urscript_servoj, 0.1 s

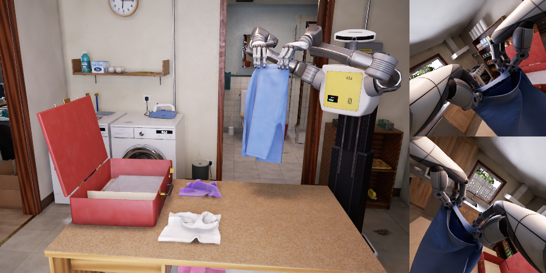R joints 105 70 -78 107 91 -40 32, 705 -120 649, 26 27 -93, 73 58 37, 0, tips 19 50 132, 29 63 137, 4 62 137, -12 54 131. L joints 96 39 -58 110 47 -97 83, 677 -11 647, 38 -5 -92, -92 2 -38, 0, tips 19 -53 130, 27 -65 136, 7 -64 136, -11 -57 132. Torso joints 864. Base. Camera 1932 929 729, -62 -74 -27, -77 64 1
servoj([1.8309, 1.2273, -1.3684, 1.8625, 1.5879, -0.6929, 0.5559]) # right
rq_move(255) # right
set_thumb([0.019, 0.050, 0.132]) # right
set_index([0.029, 0.063, 0.137]) # right
set_middle([0.004, 0.062, 0.137]) # right
set_ring([-0.012, 0.054, 0.131]) # right
servoj([1.6707, 0.6888, -1.0127, 1.9269, 0.8206, -1.6878, 1.4401]) # left
rq_move(255) # left
set_thumb([0.019, -0.053, 0.130]) # left
set_index([0.027, -0.065, 0.136]) # left
set_middle([0.007, -0.064, 0.136]) # left
set_ring([-0.011, -0.057, 0.132]) # left
set_torso([0.864])
set_base([0.000, 0.000, 0.0000])

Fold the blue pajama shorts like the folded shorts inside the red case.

servoj([1.8316, 1.2281, -1.3679, 1.8628, 1.5884, -0.6940, 0.5552]) # right
set_thumb([0.023, 0.084, 0.112]) # right
set_index([0.020, 0.036, 0.124]) # right
set_middle([0.005, 0.047, 0.128]) # right
servoj([1.6708, 0.6895, -1.0121, 1.9280, 0.8207, -1.6889, 1.4405]) # left
set_thumb([0.022, -0.081, 0.114]) # left
set_index([0.021, -0.039, 0.124]) # left
set_middle([0.006, -0.050, 0.129]) # left
set_ring([-0.011, -0.056, 0.132]) # left
